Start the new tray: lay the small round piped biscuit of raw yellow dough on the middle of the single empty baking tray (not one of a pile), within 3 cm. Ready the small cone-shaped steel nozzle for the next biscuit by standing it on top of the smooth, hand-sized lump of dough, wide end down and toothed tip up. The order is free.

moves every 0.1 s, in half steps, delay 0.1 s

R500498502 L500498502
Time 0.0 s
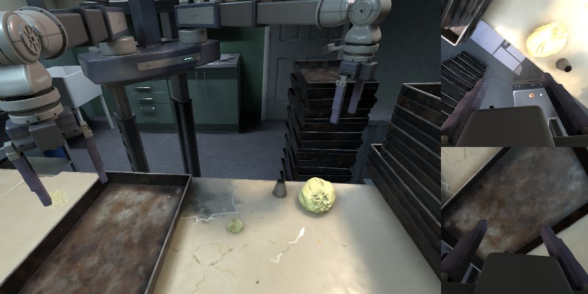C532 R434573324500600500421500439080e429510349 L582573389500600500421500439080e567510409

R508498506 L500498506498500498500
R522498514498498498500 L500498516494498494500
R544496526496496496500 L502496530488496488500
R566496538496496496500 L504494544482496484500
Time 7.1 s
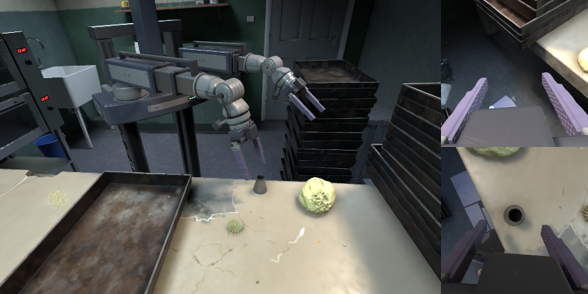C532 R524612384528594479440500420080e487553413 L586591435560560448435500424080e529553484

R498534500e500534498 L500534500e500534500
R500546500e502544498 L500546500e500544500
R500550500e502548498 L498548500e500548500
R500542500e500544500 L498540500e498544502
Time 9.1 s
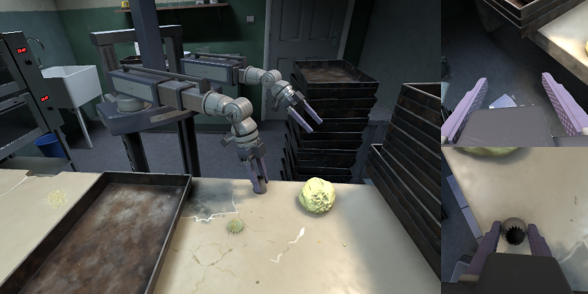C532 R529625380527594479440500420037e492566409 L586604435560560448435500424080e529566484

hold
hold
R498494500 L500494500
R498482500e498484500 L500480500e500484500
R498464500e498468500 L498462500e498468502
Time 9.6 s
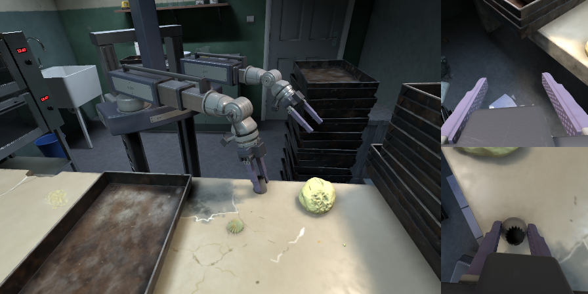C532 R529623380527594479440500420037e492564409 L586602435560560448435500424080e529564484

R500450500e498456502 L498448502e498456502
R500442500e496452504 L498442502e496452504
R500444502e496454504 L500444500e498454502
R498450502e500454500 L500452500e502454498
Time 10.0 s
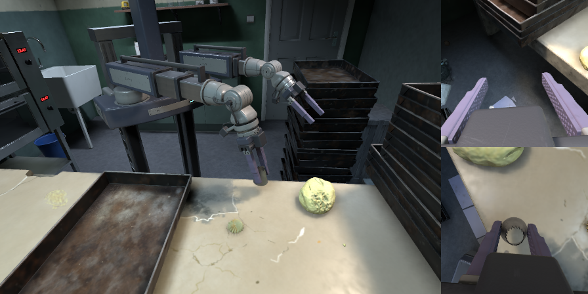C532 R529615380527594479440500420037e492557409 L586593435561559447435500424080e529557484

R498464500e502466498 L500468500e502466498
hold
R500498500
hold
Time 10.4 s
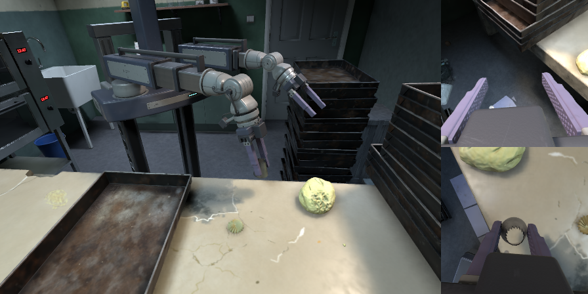C532 R529609380527594479440500420037e492550409 L586588435560560448435500424080e529550484

hold
hold
R516498496
R536498490
R564498482500498500500
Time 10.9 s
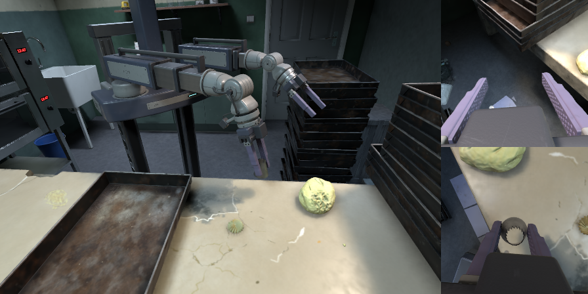C532 R530609380527594479440500420037e493550408 L586588435560560448435500424080e529550484

R584498478
R602498474500496500500
R606498472500496498500
R602498472500496498500
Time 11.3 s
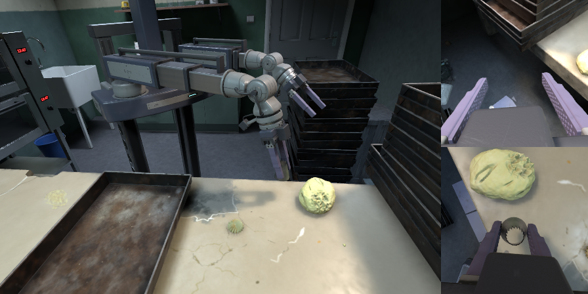C532 R549609375527594480442499419037e515550401 L586588435560560448435500424080e529550484

R592498476
R572498482500498500500
R550498488
R524498494 L498496500
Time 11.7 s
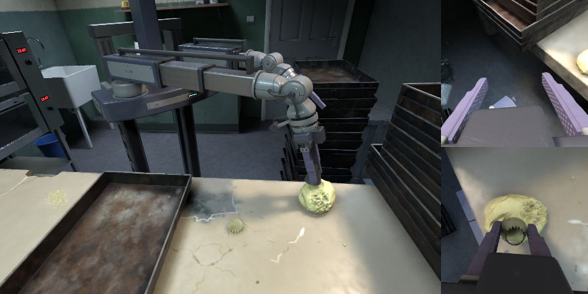C532 R566609370527594481443500418037e528550396 L586588435560560448435500424080e529550484

hold
hold
hold
hold
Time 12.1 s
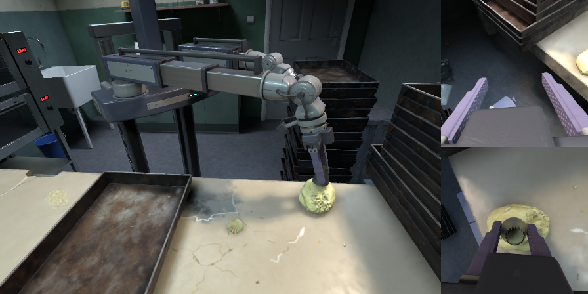C532 R569609370527594481443500418037e531550396 L586588435560560448435500424080e529550484

hold
R498506500e498508500 L498506500e500508500
R498516500e498518500 L498516500e500518500
R500520500e498522500 L500520500e500522500
Re500514500 L500510500e500514500
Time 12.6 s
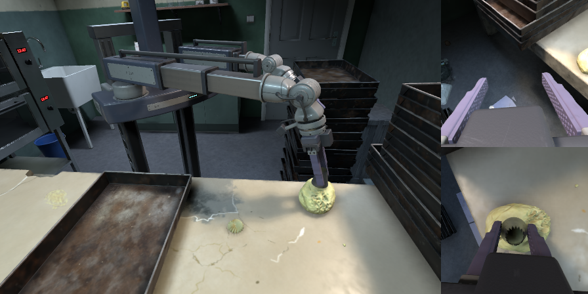C532 R569612370528594481443500418037e531552396 L586590435560560448435500424080e529552484

hold
hold
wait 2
R498498500500498500521
hold
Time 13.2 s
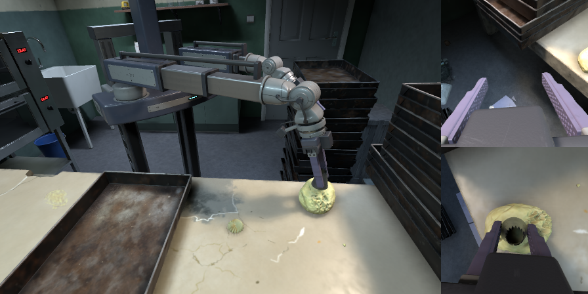C532 R569613370528594481443500418037e531553396 L586591435560560448435500424080e529553484

hold
hold
hold
hold
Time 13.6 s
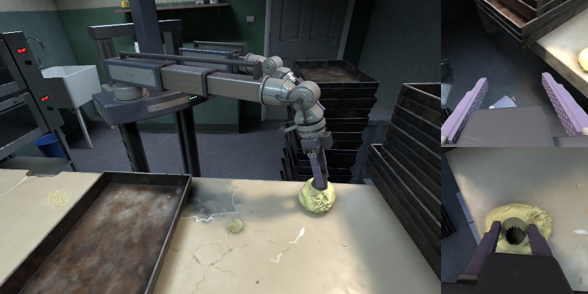C532 R569613370528594481444500417044e531553395 L586591435560560448435500424080e529553484

hold
hold
R492498504500502500522
R480498512498504498500
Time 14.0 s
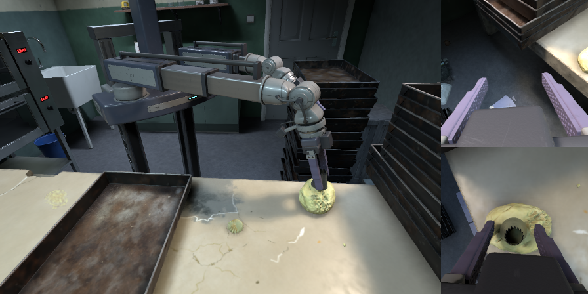C532 R569613370528594481444500417063e530553396 L586591435560560448435500424080e529553484

R460496518498506496500
R436494520496508496500
R414494510496510496500
R404492492494512494500
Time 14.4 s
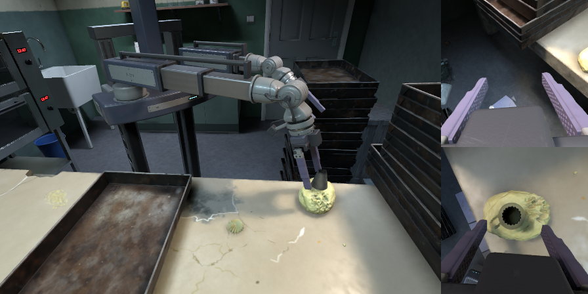C532 R561612373529593479440500420080e523553400 L586591435560560448435500424080e529553484

R402492472494514494500 L498498500
R402492458494514494500
R406492450496514494500
R408492448496514494500
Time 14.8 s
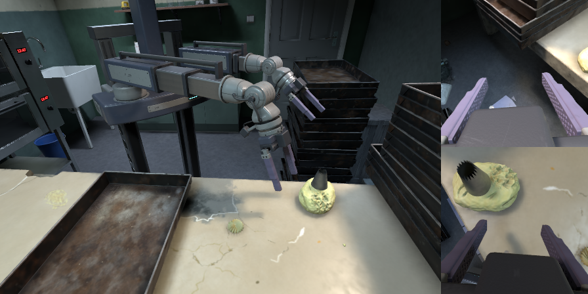C532 R539610367530591471432499426080e498553400 L586591435560560448435500424080e529553484

R412492448494514496500
R410492446494512496500
R410492448494512496480
R414492452494512494500
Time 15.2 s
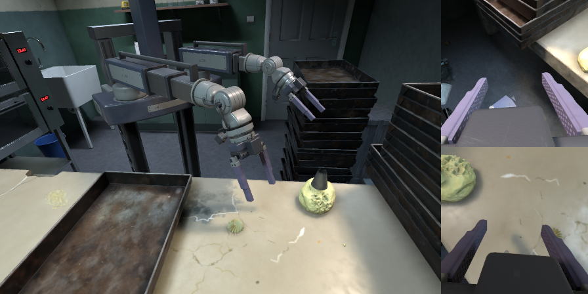C532 R522609357531589466426500432080e486553396 L586591435560560448435500424080e529553484

R428492460494512496500
R446494470496508496500
R466496482498506498500
R484498492
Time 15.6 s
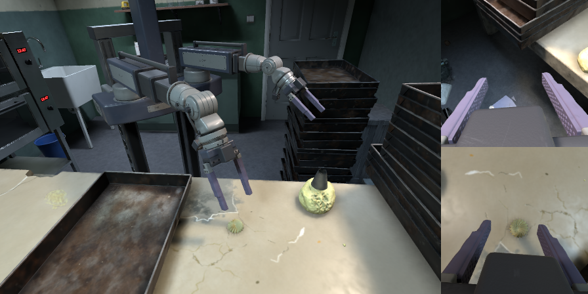C532 R507608348531587461421500438064e472553392 L586591435560560448435500424080e529553484

hold
hold
hold
hold
R500502500 L500502500
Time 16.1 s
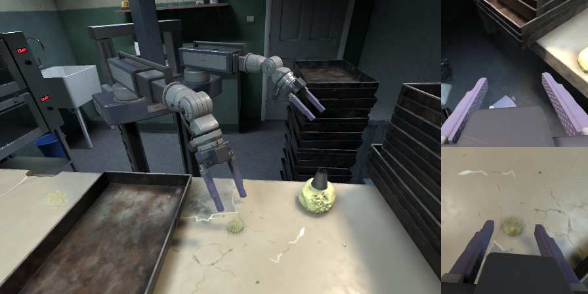C532 R505608347530587461421500439060e471553392 L586591435560560448435500424080e529553484

R500514500e500516500 L500514500e500516500
R500532500e500532500 L500532500e500532500
R500548500e502544498 L500546500e502544500
R500554500e502548496 L500554500e502548498
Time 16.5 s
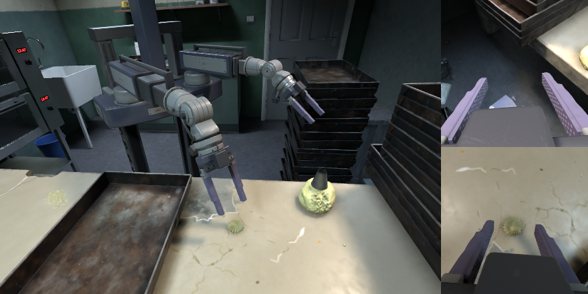C532 R505612347530587461421500439060e471557392 L586596435560560448435500424080e529557484

R500550500e502546498 L500550502e502546500
R500542502e498546504 L498540502e498546502
R498526502e496532504 L498524500e496532502
hold
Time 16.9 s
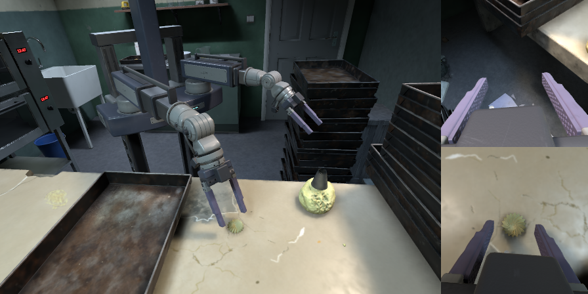C532 R505623347530587460421500439060e471568392 L586606435561560448435500424080e529568484

L500498500
hold
R500498500
hold
R502502498502500502500
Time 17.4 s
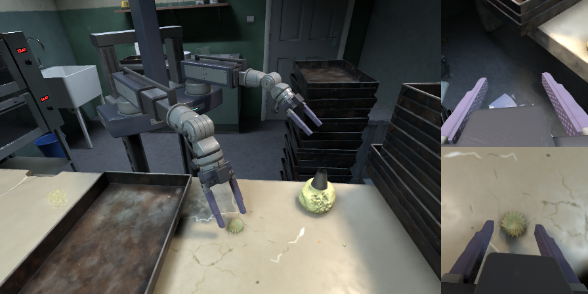C532 R505622347530587460421500439060e471568392 L586606435560560448435500424080e529568484

R502506498504500504500
R504512496510500508500
R506520492516500512500
R508520490520500514500
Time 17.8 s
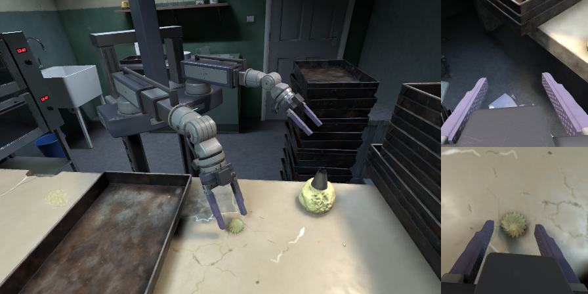C532 R506624347527590465421500439060e475568387 L586606435560560448435500424080e529568484

R508516492516500512500 L500498500
R504508496510500508500
hold
hold
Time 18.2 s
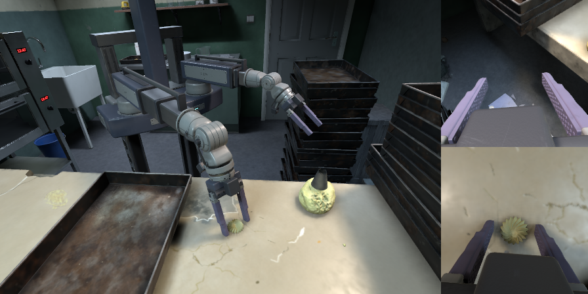C532 R507627345520595474421500439060e479568381 L586606435560560448435500424080e529568484

R498498502500500500472
R500500500
hold
hold
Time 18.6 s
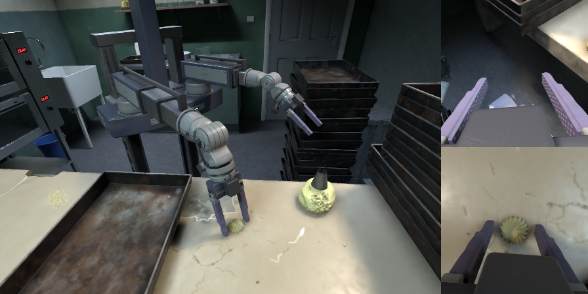C532 R507627345520595474421500439057e479568381 L586606435560560448435500424080e529568484

hold
hold
hold
hold
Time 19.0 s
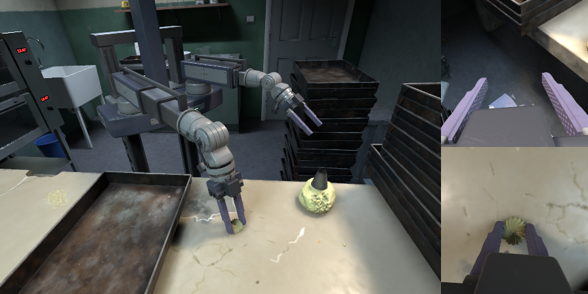C532 R507628345520595474421500439032e480568381 L586606435560560448435500424080e529568484

R500494500 L500494500
R500482500e498486502 L500482500e500486500
R498466502e498468502 L498466500e500468500
R498450502e496458504 L498450502e496458502
R500442500e496454504 L498442502e496454504
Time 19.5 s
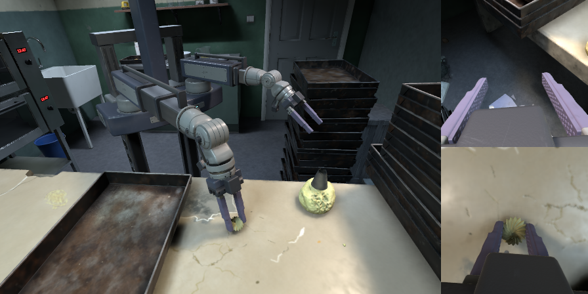C532 R507624345520595474421500439032e480565381 L586603435560560448435500424080e529565484

R500440500e496454504 L500440500e496454504
R500446500e498454502 L500446500e500454500
R500456500e502456496 L500460500e504456496
R500474500 L500478500
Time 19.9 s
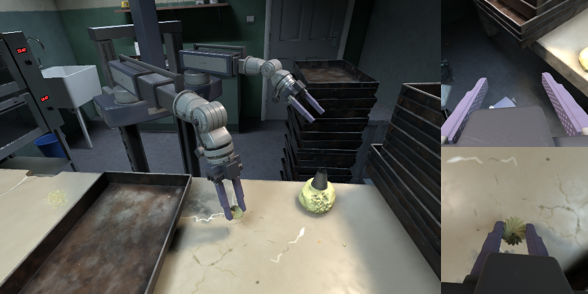C532 R507614345520594473421500439032e479555382 L586592435561559447435500424080e529555484

hold
hold
hold
hold
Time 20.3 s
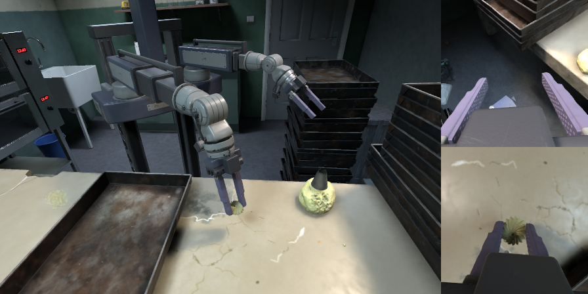C532 R507611345520595474421500439032e480552381 L586590435560560448435500424080e529552484

R484498498500502500500
R466498494500506500500
R440498488500510500500
R420498484500514500500
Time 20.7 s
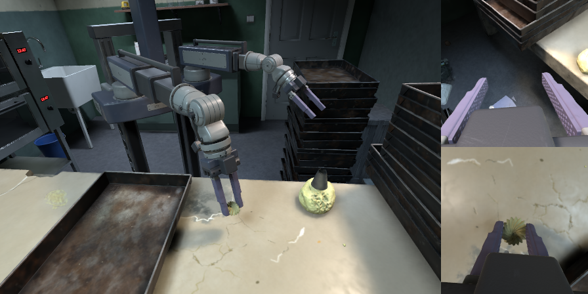C532 R504611344519595474419500441032e477552381 L586590435560560448435500424080e529552484

R408498484500516500500
R402498482500516500500
R400498482500516500500
R398500482500518500500
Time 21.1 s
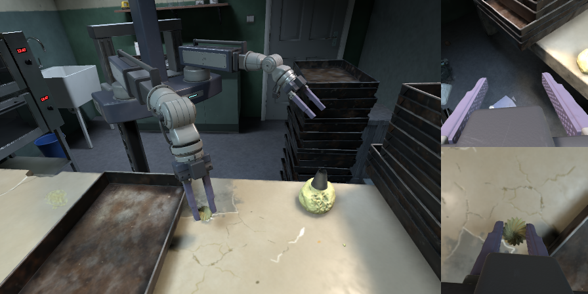C532 R486611341517595472414500450032e463552380 L586590435560560448435500424080e529552484

R400498482500518502500
R400498482500518502500
R400498482500518500500
R400498480500518500500
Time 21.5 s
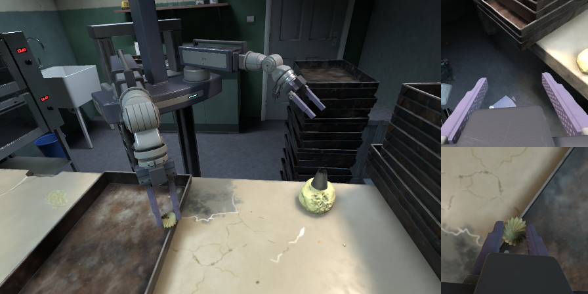C532 R462611336512595470407500463032e443552378 L586590435560560448435500424080e529552484

R402498480498518502500
R402498482500518502500
R406498484500516500500
R414498484500514500500
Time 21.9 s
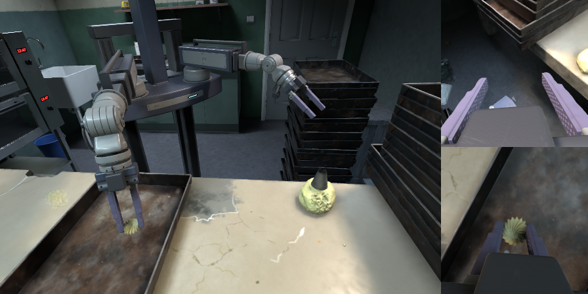C532 R444611333509595469404500474032e431552376 L586589435560560448435500424080e529552484

R432498488500512502500
R454498492500508502500
R478498496
R494498500500502500500
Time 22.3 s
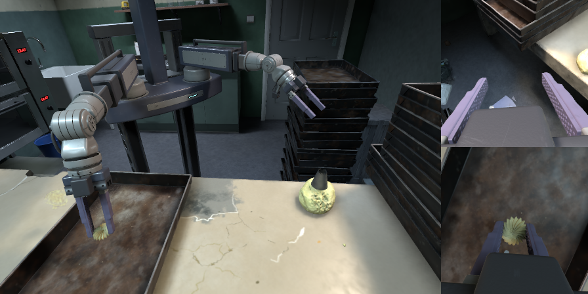C532 R429611330506595468402500482032e420552374 L586589435560560448435500424080e529552484

hold
hold
hold
hold
hold
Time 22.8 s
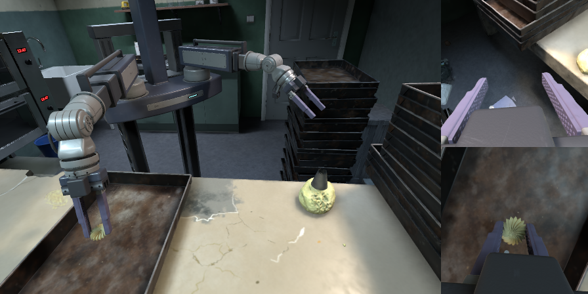C532 R428611330506595468402500482032e420552375 L586589435560560448435500424080e529552484

R502498500
hold
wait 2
R500504502 L500502500
R500516502e500518502 L500516500e500518500
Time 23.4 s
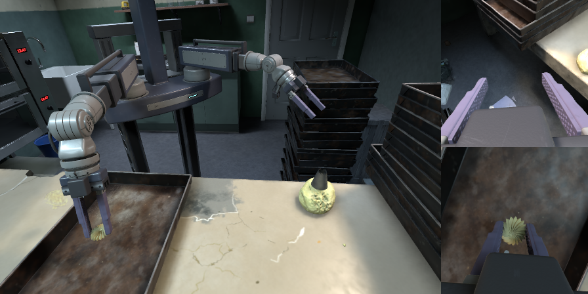C532 R429611330506595468402500482032e420552374 L586589435560560448435500424080e529552484

R500532500e500534500 L500534500e500534500
R500546500e500544496 L500548502e502544498
R500554500e502546494 L500554502e502546498
R500554500e502546496 L500552500e502546498
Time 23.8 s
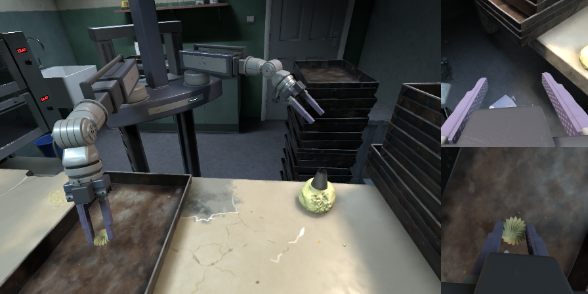C532 R429618330506595469402500482032e421560374 L586597435560561448435500424080e529560484

R500548500e500546500 L500544500e500546500
R500534500e500538506 L500532500e498538502
hold
R500500502
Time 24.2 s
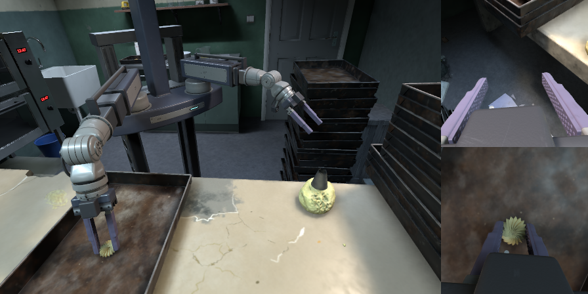C532 R429627330506595468402500482032e420568375 L586605435560560448435500424080e529568484

hold
hold
hold
R500498500500500500534
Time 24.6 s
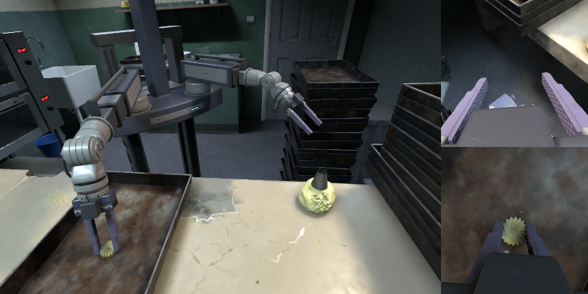C532 R429627330506595468402500482032e420567375 L586605435560560448435500424080e529567484

hold
hold
hold
hold
hold
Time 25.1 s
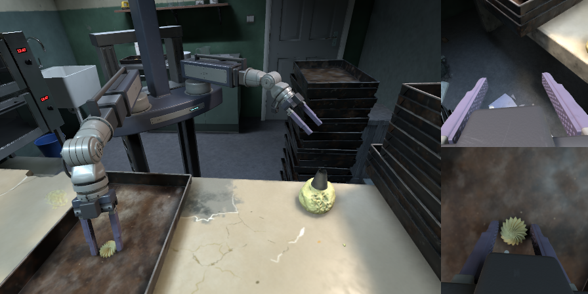C532 R428627330506595468402500482051e420567374 L586605435560560448435500424080e529567484

hold
hold
hold
hold
R500496500 L500496500
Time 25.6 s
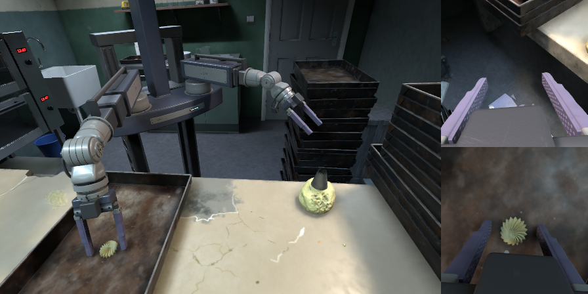C532 R428627330506595468402500482066e420567374 L586605435560560448435500424080e529567484

R500484500e500488502 L500484500e500488500
R500468500e500472502 L500468502e500472500
R500454502e500460504 L500454502e498460502
R500442502e500454508 L500442502e496454504
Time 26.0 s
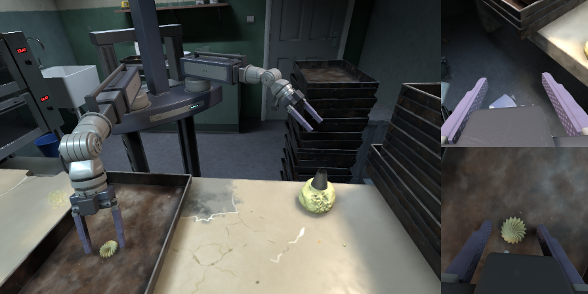C532 R428623330506595468402500482066e420565374 L586601435561560448435500424080e529565484

R500436500e498454510 L500438500e496454504
R500440500e500454508 L500442500e496454502
R500440500e500454504 L500444500e498454500
R500442500e500454502 L502446500e500454500
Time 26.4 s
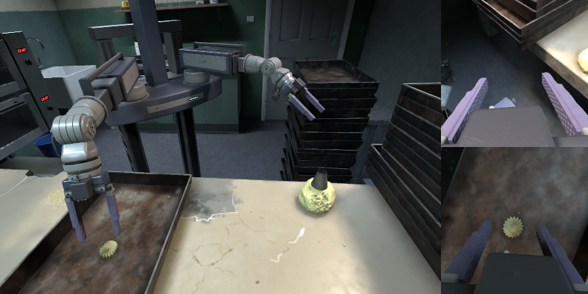C532 R428612330506594467402500482066e420554375 L586590435561559447435500424080e528554484

R500442500e500454502 L500448500e500454500
R500450500e502454496 L500456500e502454498
R500464500e502464494 L500470500e504464496
hold
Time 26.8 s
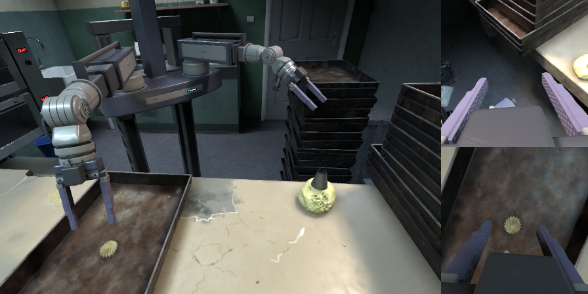C532 R428603330506594468402500482066e420544375 L586581435561560448435500424080e529544484

R502498502500500500500
L500500502
hold
hold
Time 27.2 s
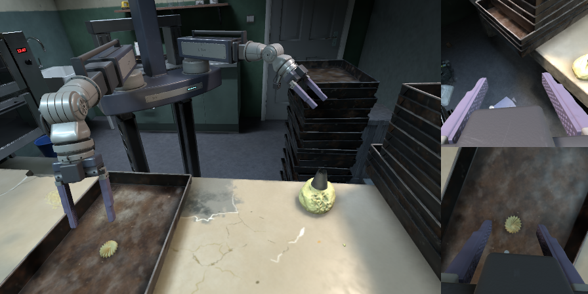C532 R429602330506595468402500482066e421542375 L586580435560560448435500424080e529542484

hold
hold
hold
hold
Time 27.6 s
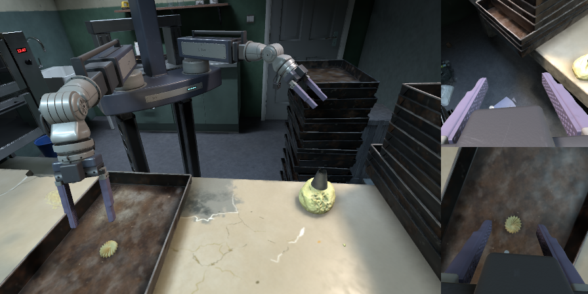C532 R429602330506595468402500482066e421542375 L586580435560560448435500424080e529542484

hold
hold
hold
hold
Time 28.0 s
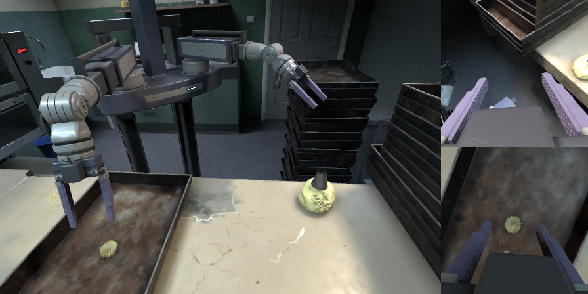C532 R429602330506595468402500482066e421542375 L586580435560560448435500424080e529542484

done
